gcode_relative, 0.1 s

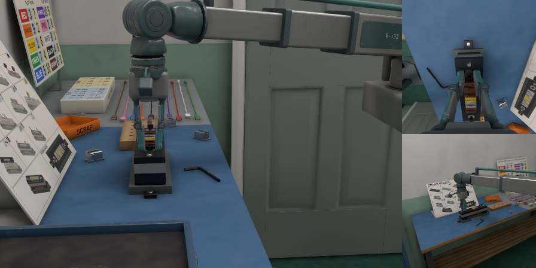R 758 378 944, 0 0 -100, 100 0 0, 19. Base. Camera 743 1370 1217, -8 -96 -25, -100 8 0

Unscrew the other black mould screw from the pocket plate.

G91 G1 X0.0 Y0.0 Z0.0 A-0.1 B0.0 C-1.6 S18.8
